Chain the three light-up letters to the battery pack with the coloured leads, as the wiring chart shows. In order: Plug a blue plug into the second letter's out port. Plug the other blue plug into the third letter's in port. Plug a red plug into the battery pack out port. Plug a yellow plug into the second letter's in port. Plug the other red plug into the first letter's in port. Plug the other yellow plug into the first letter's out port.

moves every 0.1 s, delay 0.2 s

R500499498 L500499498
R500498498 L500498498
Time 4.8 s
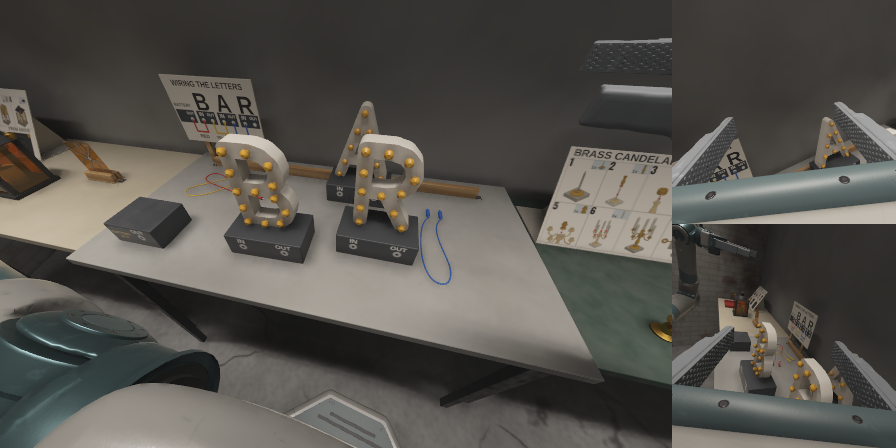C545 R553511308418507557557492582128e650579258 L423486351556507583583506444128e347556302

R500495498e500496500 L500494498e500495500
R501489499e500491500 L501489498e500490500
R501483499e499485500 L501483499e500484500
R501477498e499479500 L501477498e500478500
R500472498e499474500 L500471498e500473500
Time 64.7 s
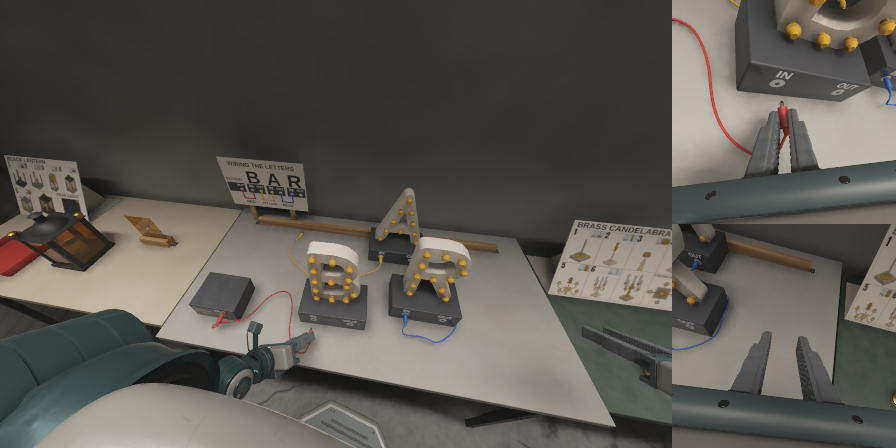C545 R644632299505570571600498495033e650574167 L479684314551567554583446489011e408636201

L502502521e519514511
L501500519e511513514
L501500516e507511514
L501500515
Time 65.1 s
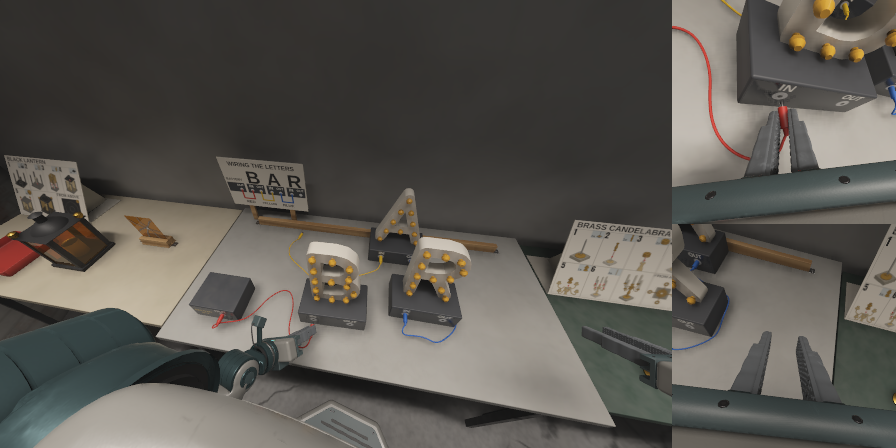C545 R644632299505570571600498495033e650574167 L479685320550566556584446489011e414640203

L501499515
hold
hold
L500498507
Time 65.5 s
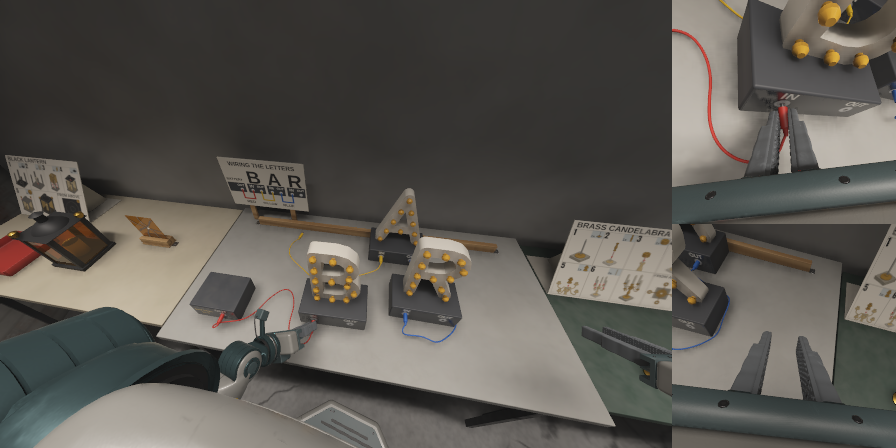C545 R644632299505570571600498495033e650574168 L480685323550568554584447490011e416643208

L500498502
hold
hold
L500498504
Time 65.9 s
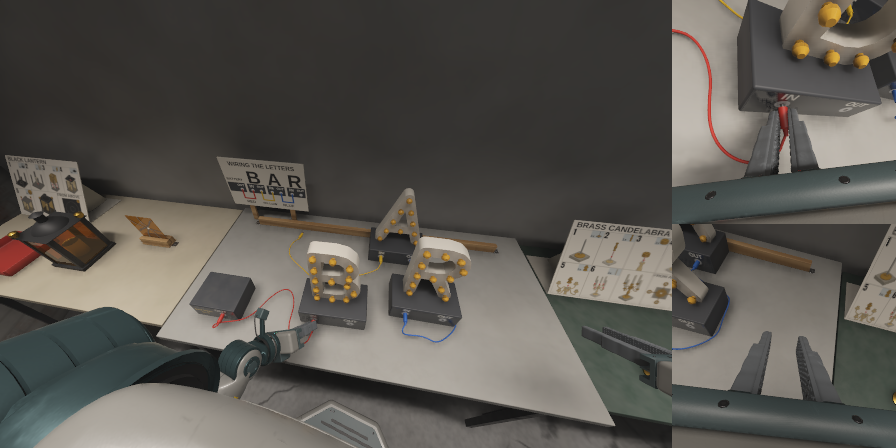C545 R644632299505570571600498495033e650574168 L480685323550567555584447489011e415643208

L500498506
hold
hold
hold
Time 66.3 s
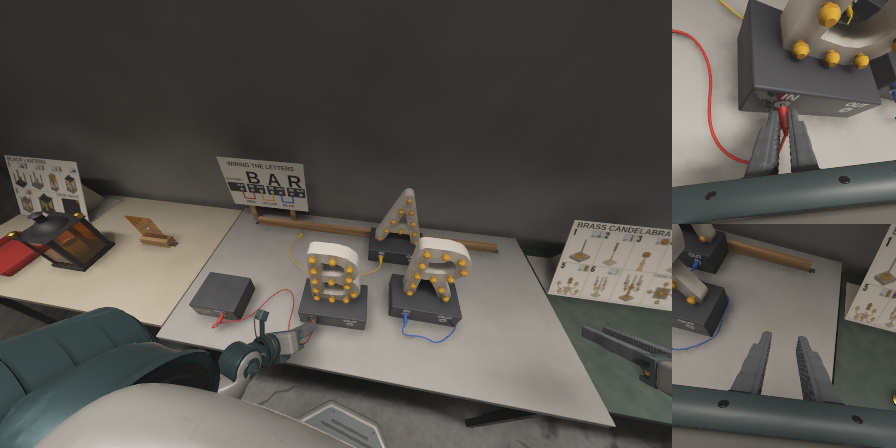C545 R644632299505570571600498495033e650574168 L480685323550567555584447490011e416643207

hold
L501498506504498499500e509499494
L501499506506497499500e516498488
L501499506507496498500e523496483
L501499507508496499500e524496483
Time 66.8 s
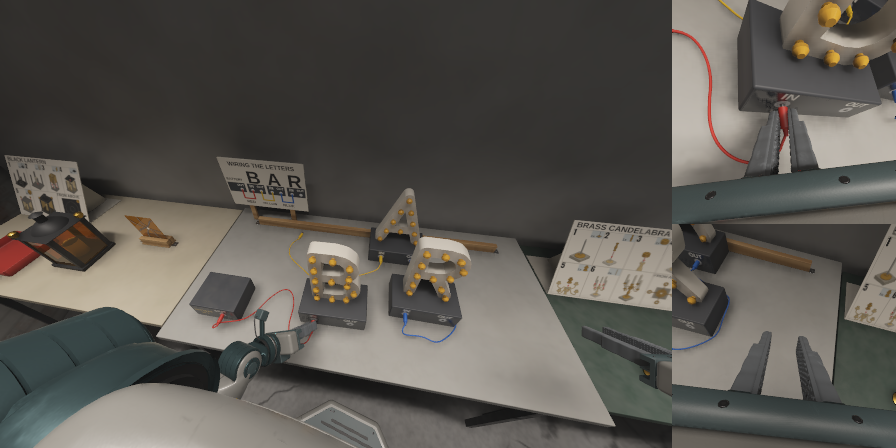C545 R644632299505570571600498495033e650574168 L480685323550567555584446489011e416643207

L501499508506497499500e520498489
L501499509e513501496
L502499511e508503502
L502499512e505504504
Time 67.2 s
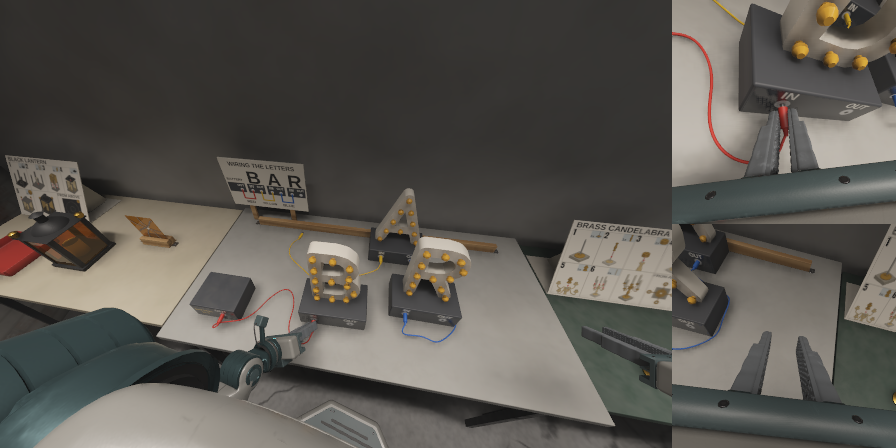C545 R644632299505570571600498495033e650574168 L480686323548563560584446489011e422641202

hold
hold
L501499507e508501497
L500499502e512498491
Le515497490
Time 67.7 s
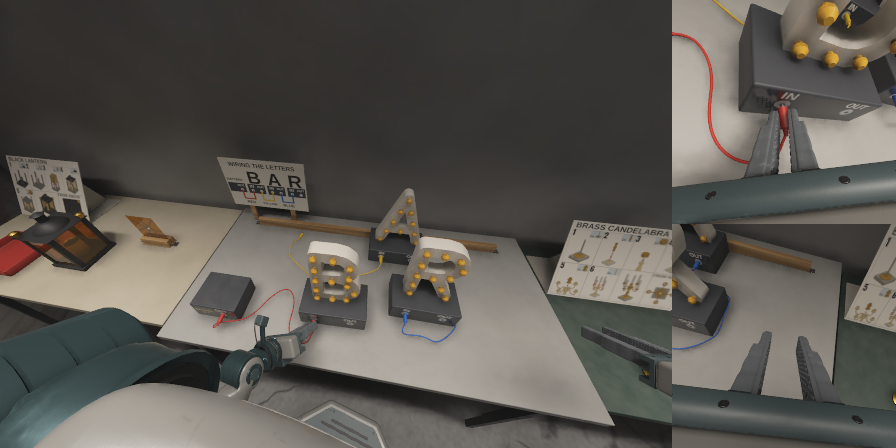C545 R644632299505570571600498495033e650574168 L480686324548563560584446489011e423642203

hold
L501499504
L501499506
hold
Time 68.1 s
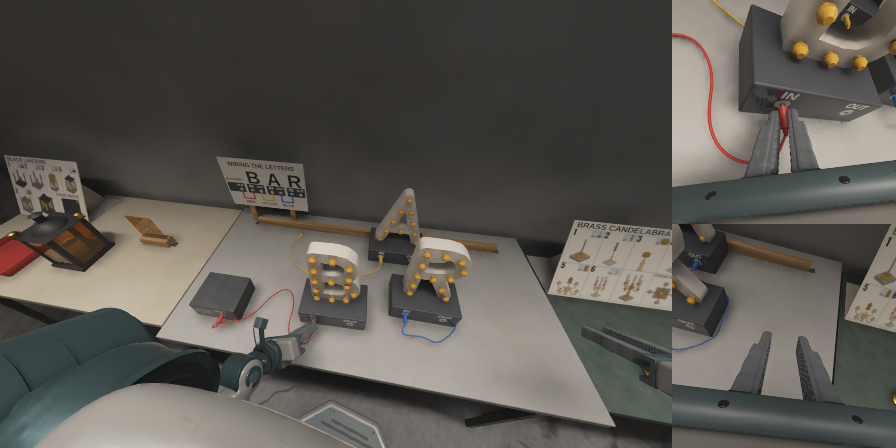C545 R644632299505570571600498495033e650574167 L480686322548563561584446489011e426641199

hold
hold
L500498500499501500500
L499497494496503500500
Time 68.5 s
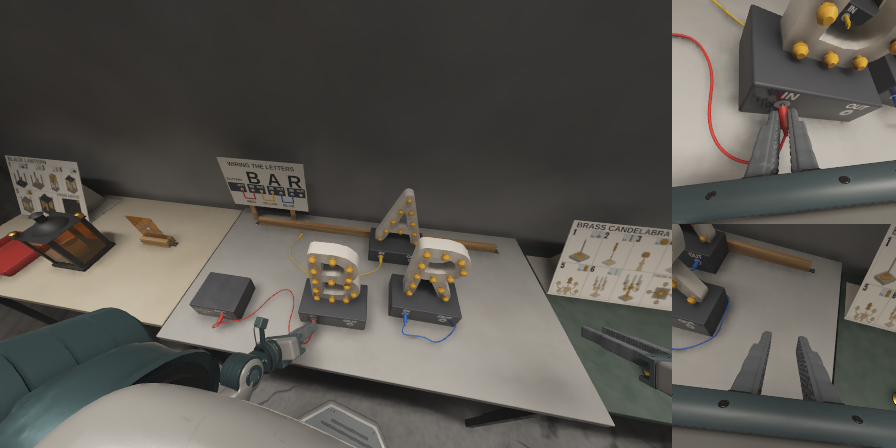C545 R644632299505570571600498495033e650574168 L480686323548563561584446489011e426641200

L498496487495503500500
L497496480496503500500
L497495475
L496496476
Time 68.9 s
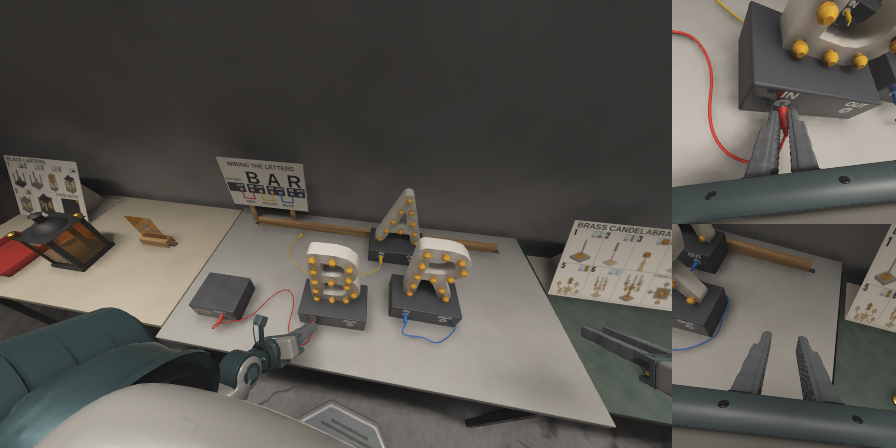C545 R644632298505571571600498495033e650574167 L480685320549565558584447489011e425641200

L497497484
hold
L498500497
hold
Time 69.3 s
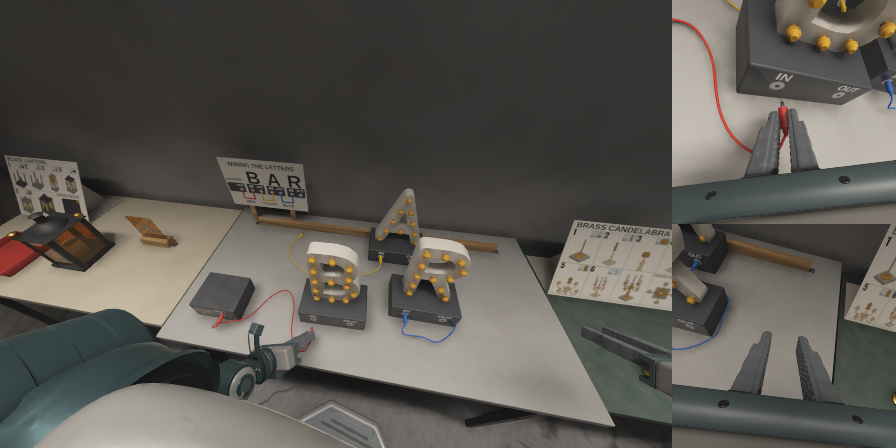C545 R644632299505570571600498495033e650574168 L479684315550566557584446489011e423637195

hold
hold
hold
hold
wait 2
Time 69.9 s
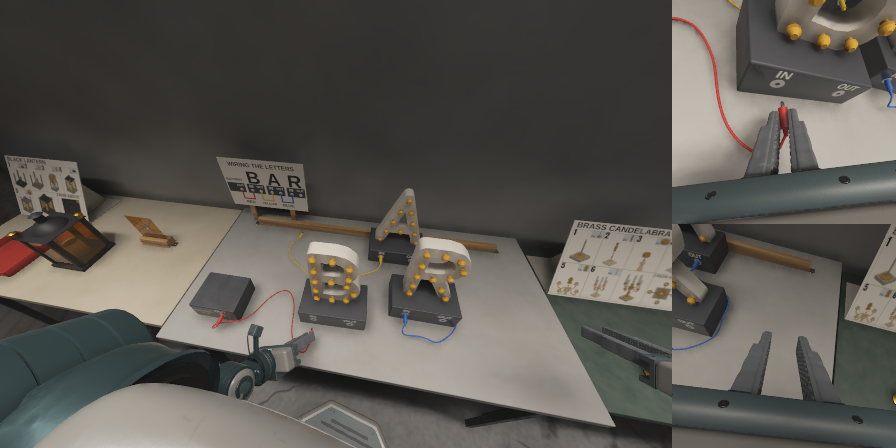C545 R644632299505570571600498495033e650574167 L479684314550566556584446489011e423637194

L499500501
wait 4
L499501508
L499502516499500500500
L500502521
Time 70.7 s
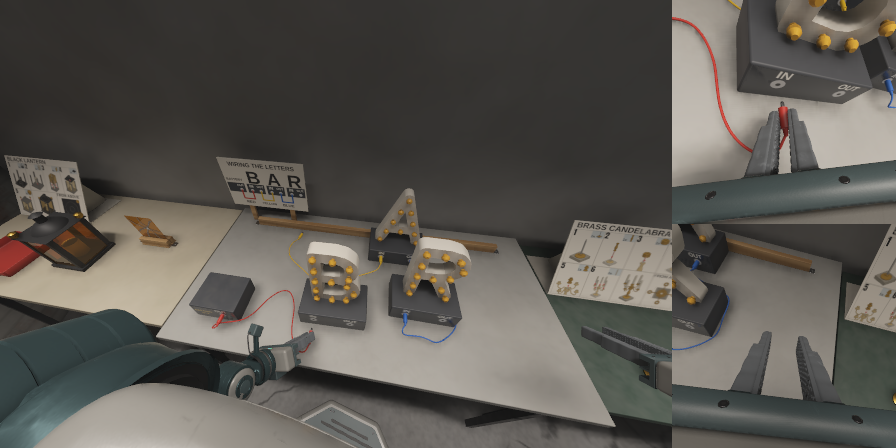C545 R644632299505570571600498495033e650574167 L479684314550566556584446489011e423637195

L501502521
L501501519
L501500517
L501499515
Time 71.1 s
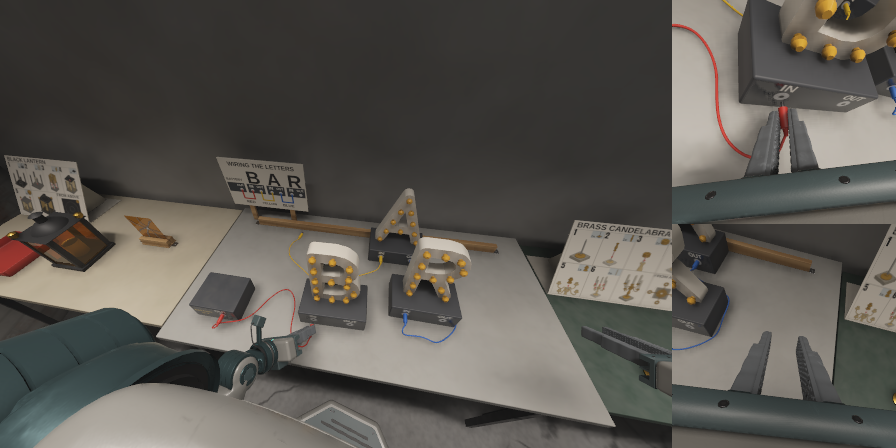C545 R644632299505571571600498495033e650574167 L479685320550566556584446489011e424641200

L500499515
L500499514
L500499512
L499500503
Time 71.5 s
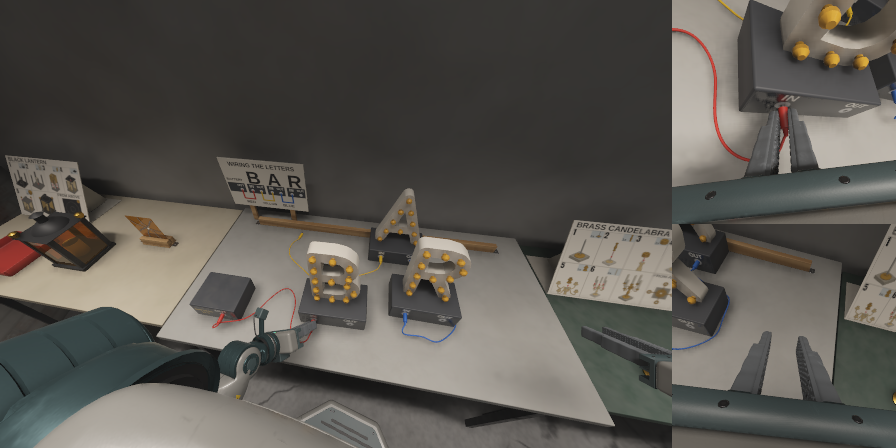C545 R644632299505570571600498495033e650574168 L479685324550567554584446489011e424644205

L498500497
hold
hold
L499500499
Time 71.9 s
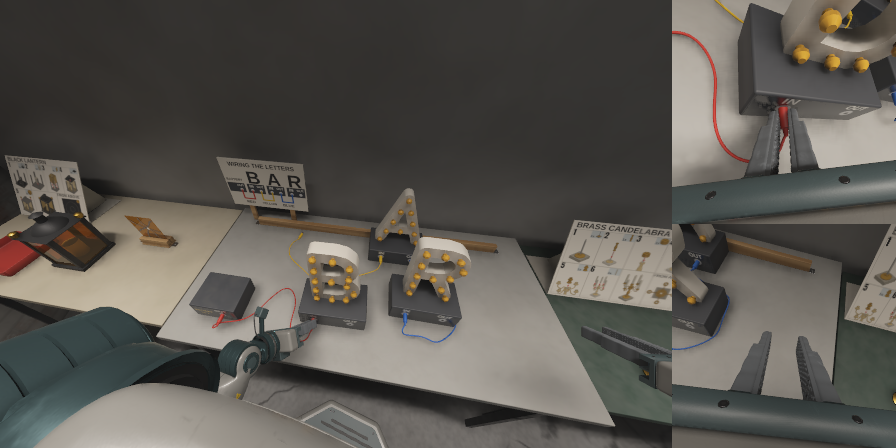C545 R644632299505570571600498495033e650574167 L479685324550567555584446489011e424644205

L499500501
hold
hold
hold
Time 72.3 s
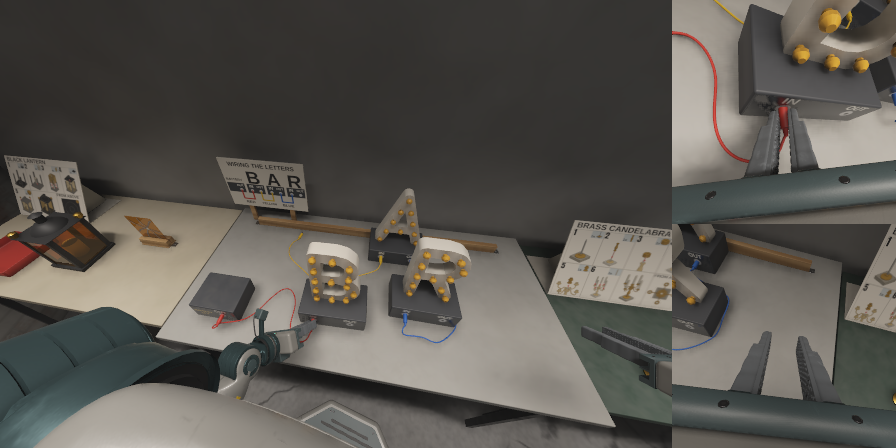C545 R644632299505570571600498495033e650574167 L479685324550566556584446489011e425644204

hold
L499500501500500500519
hold
L499500500
hold
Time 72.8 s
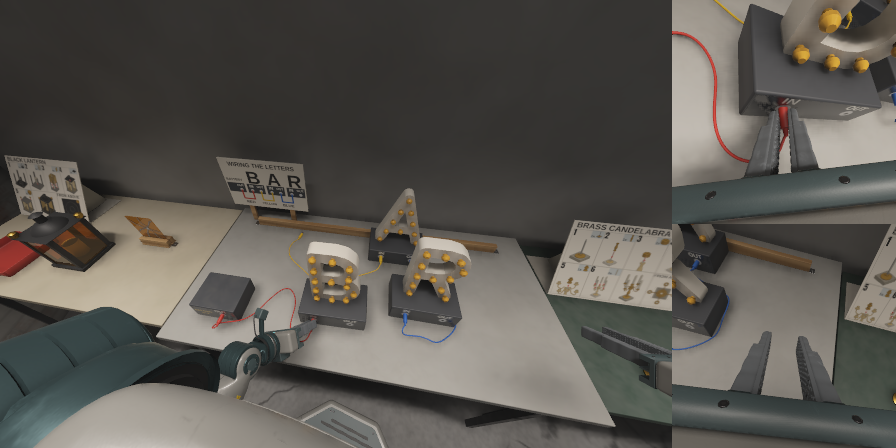C545 R644632299505570571600498495033e650574167 L479685324550566556584446489023e424644204

L497495497
L493487493
L486478492499502499500
L479469494497506498500
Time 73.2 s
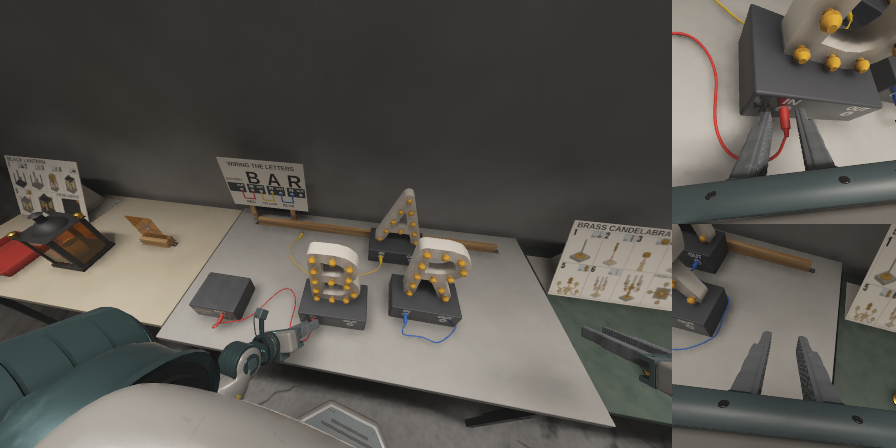C545 R644632299505570571600498495033e650574167 L479685324550567556584446489030e424644204

L473466505494511498500e449506537
L469465521491517497500e445517570
L468466537488522498500e435518603
L469465550486526499500e428511631
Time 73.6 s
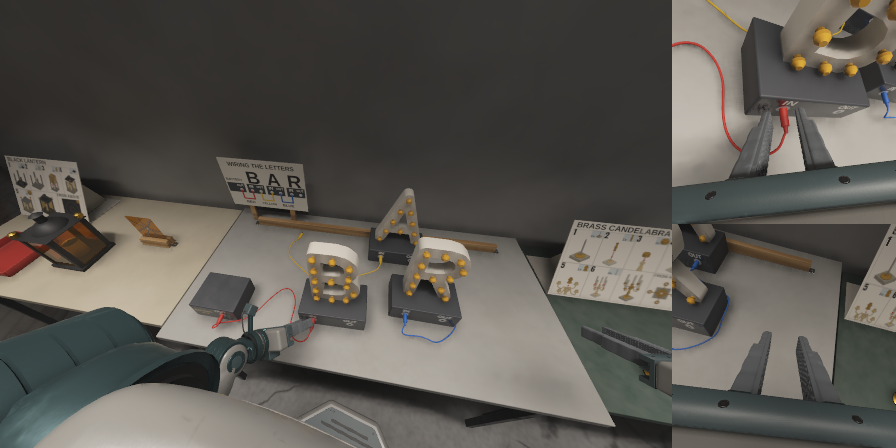C545 R644632299505570571600498495033e650574168 L474677322553567552583445487030e415643207

L471461558485526501500
L476455562486523505500
L484448562489516509500
L494442559492509514500
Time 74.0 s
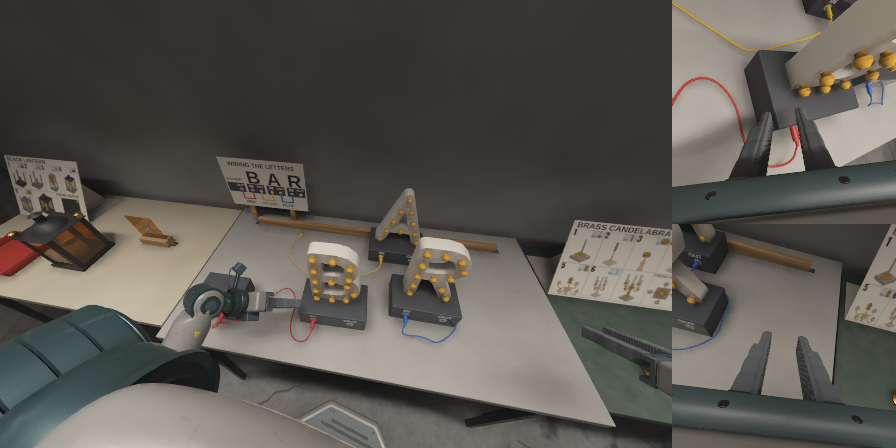C545 R644632298505570571600498495033e650574167 L466667335564572528577441475030e396647241

L503441555496502518503e484458625
L509446548499496520500e484446615
L512453543501493521500e488439604
L512462541502492522500e505446594
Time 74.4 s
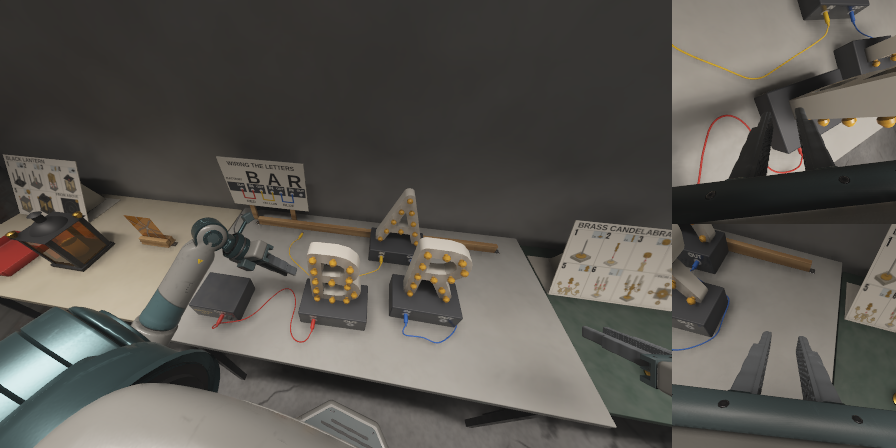C545 R645632298505571571600498495033e650574166 L463651353558581511580447470031e386639284

L511472544503492524500e531462584
L511480548504493525500e549473576
L508493557505496528500e555476568
L503507566506500530500e552475559
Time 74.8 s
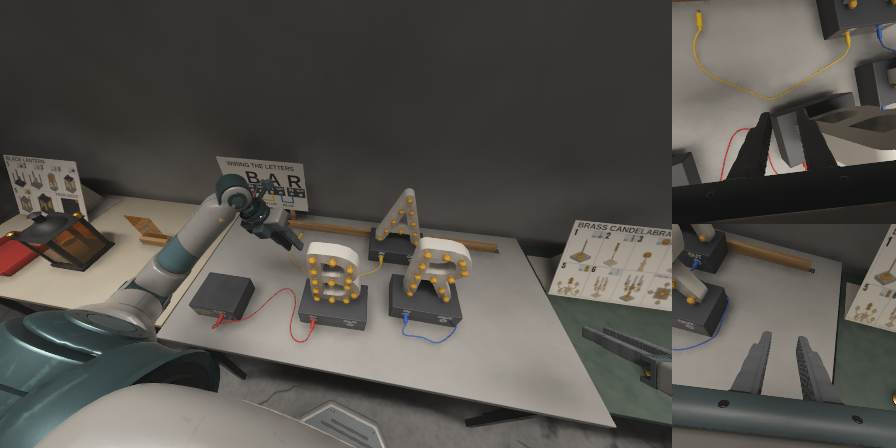C545 R644632298505571571600498495033e650574166 L467638367536592515592469476033e386623315

L496523571507504528500e532468547
L488537571508507523500e509460536
L480548566508509515500e487462520
L472556560508510506500e477475504
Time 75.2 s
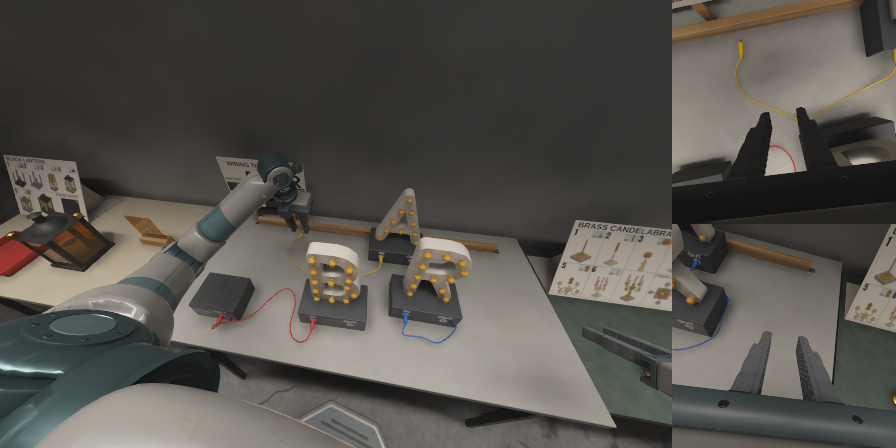C545 R644632298505571571600498495033e649574166 L469639386506598520597499477033e401615334

L467562553508510497500
L465566546507510490500
L467566539506509487500
L472563533505508486500
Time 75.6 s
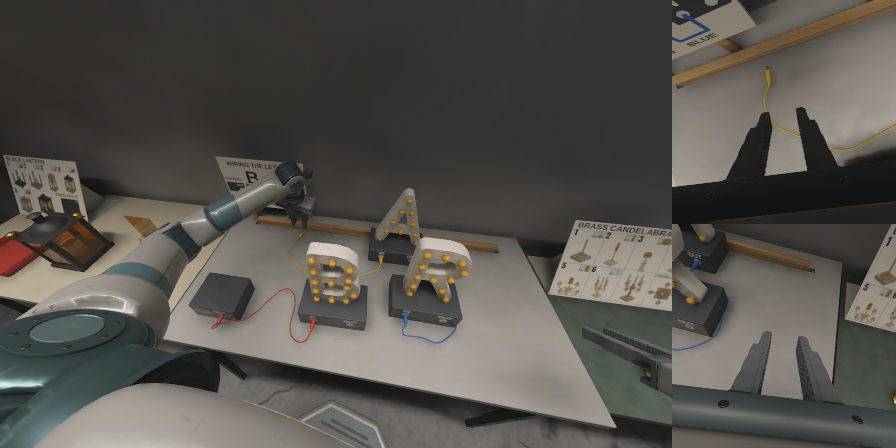C545 R644632298505571571600498495033e649574166 L463655405496596527594512468033e397606338

L481554525504506488500
L490543516
L496528509
hold
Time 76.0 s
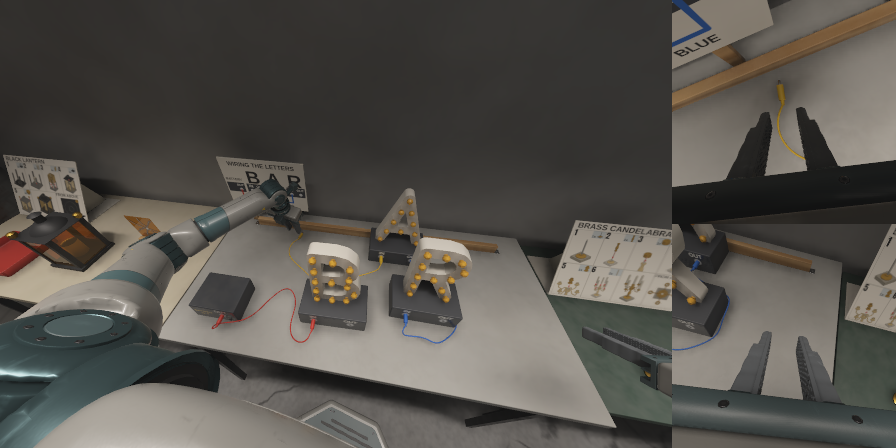C545 R644632298505571571600498495033e650574166 L455674417511595531592502461033e391609332

hold
hold
hold
hold
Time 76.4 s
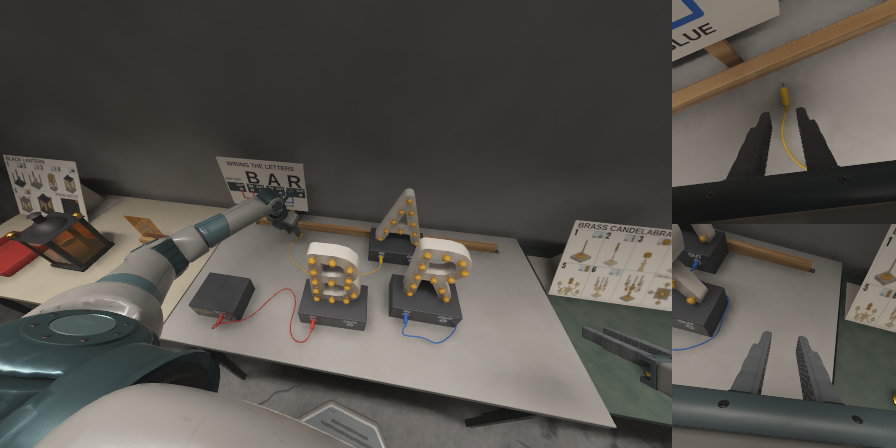C545 R644632298505571571600498495033e650574166 L454681419515594532591499459033e391611331

hold
hold
hold
L500499498
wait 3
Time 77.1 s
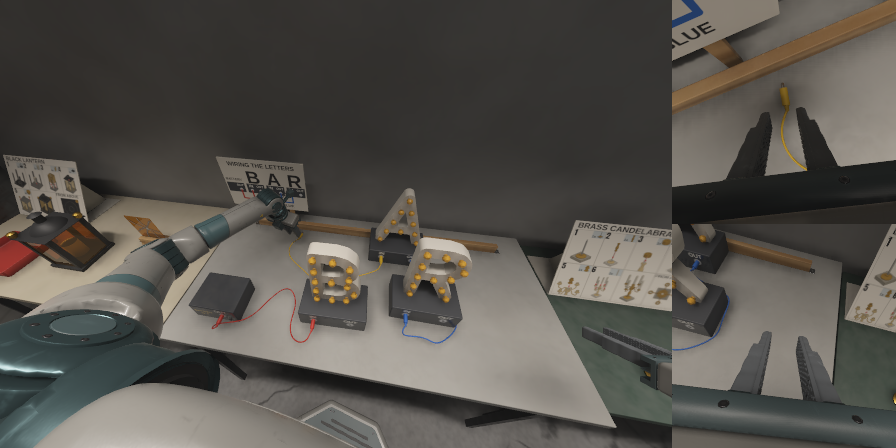C545 R644632298505571571600498495033e650574166 L454682419515593532591499459033e391611330

L504509506500498500500
L508519513500497500500
L511527517500497500500
L511527517500497500500
L508525514
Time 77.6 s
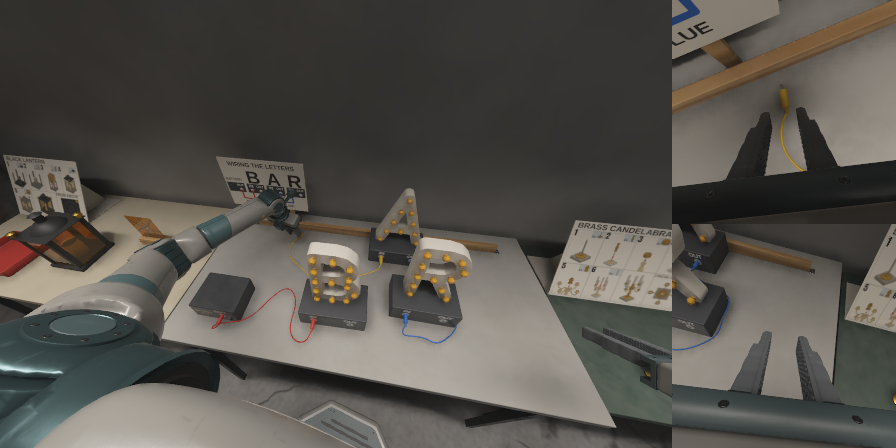C545 R644632298505571571600498495033e650574166 L455684421515594532592499460033e394612331

L505521509
L502515505
hold
hold
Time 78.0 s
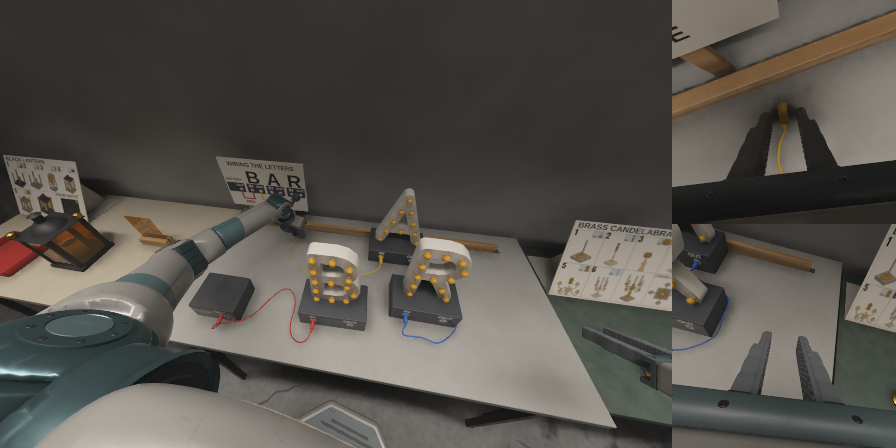C545 R644632298505571571600498495033e650574166 L458692425514594532593499463033e402616333

L500501500501500500467
hold
hold
hold
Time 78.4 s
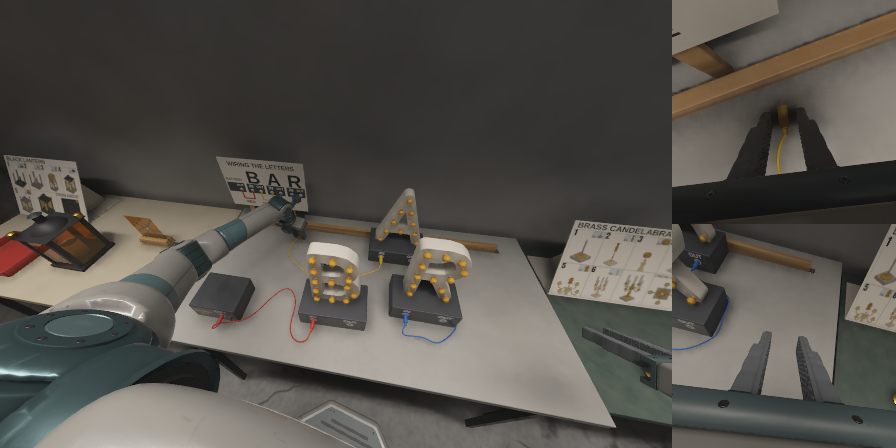C545 R644632298505570571600498495033e650574166 L458694426513594533593500463020e403616334

hold
hold
L500490496
L501478492499500499500
L507460483497501496500
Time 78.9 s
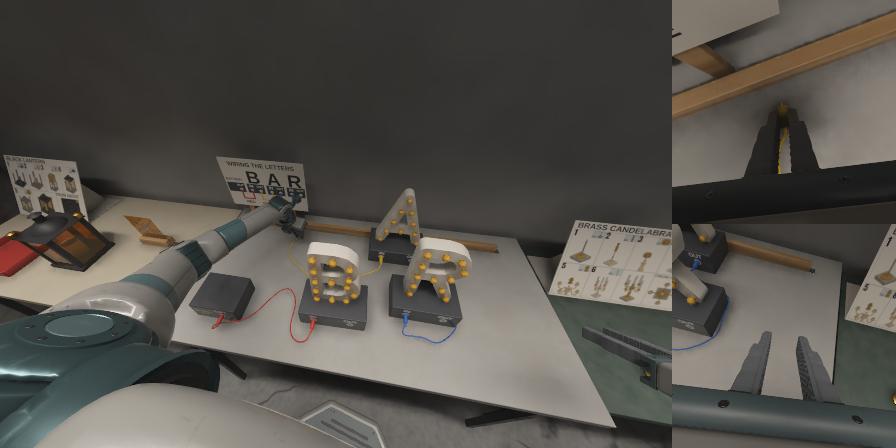C545 R644632298505571571600498495033e650574166 L458694426513593533593500463012e403616334

L517447472494502493500
L530441461491504490500
L541441453488507489500
L551445449487510490500
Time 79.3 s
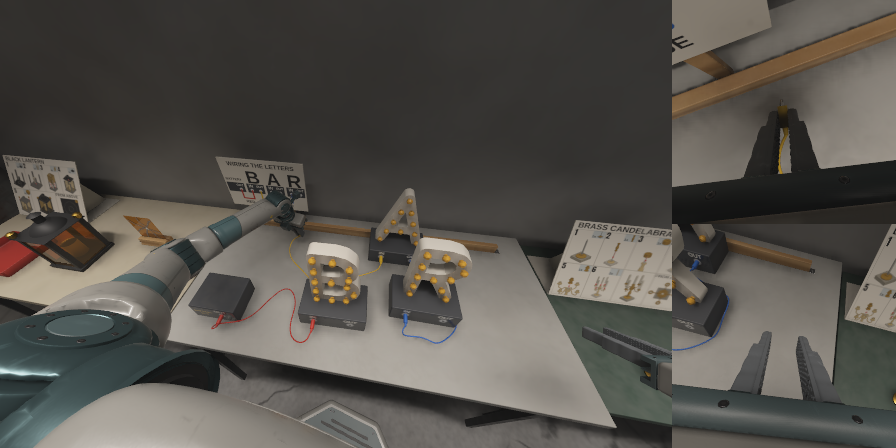C545 R644632298505571571600498495033e650574166 L460685422516594531593496462012e398614333

L557449448487513493500
L563456450489516499500
L567462451492520505500
L570467453496522510500
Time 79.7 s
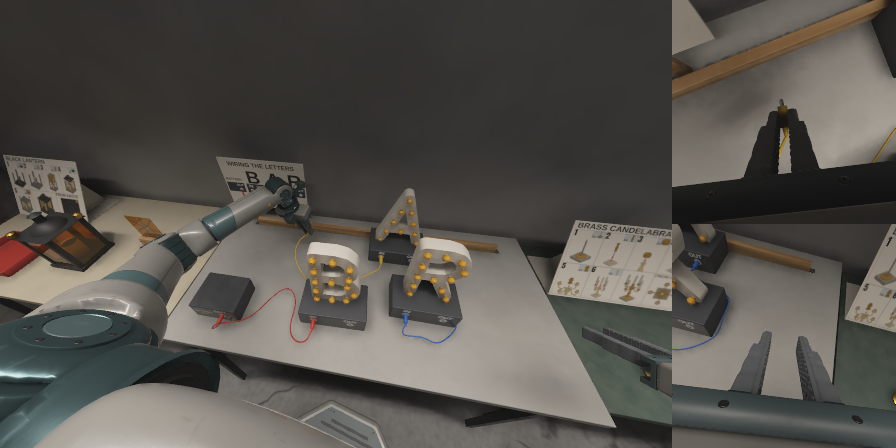C545 R644632298505571571600498495033e650574166 L474668408528594518588482456012e396610334

L570470454499522513500
L567470453499520514500
L564466451498516512500e566487528
L558460447495511509500e556471531
